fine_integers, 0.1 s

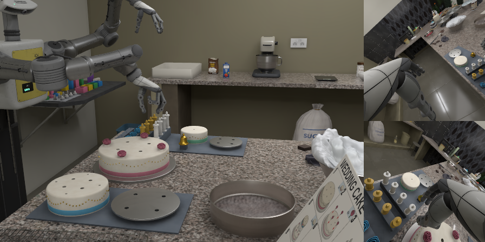R 677 -13 174, -2 -1 -100, 94 34 -2, 40, tips 14 22 134, 26 79 135, 7 79 136, -11 44 71. L 532 415 475, 0 0 -100, -100 0 0, 104, tips 9 10 133, 25 -112 135, 6 -113 135, -11 -113 131. Base. Camera 1167 -1494 547, -23 94 -26, 97 23 -1
67697,-1297,17364,-18042,-25602,217,4002,1393,2245,13426,2580,7872,13544,689,7862,13575,-1082,4352,7131,53197,41547,47544,22205,-22191,-20,10370,877,991,13309,2491,-11246,13485,647,-11257,13531,-1139,-11328,13127,0,0,0

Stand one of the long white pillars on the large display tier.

68799,324,15865,-18097,-25652,55,4060,1406,2288,13428,2581,7906,13546,687,7857,13578,-1080,4351,7140,53194,41526,47545,22197,-22192,6,10370,877,990,13309,2490,-11246,13485,646,-11256,13531,-1139,-11328,13127,-13,-5,5
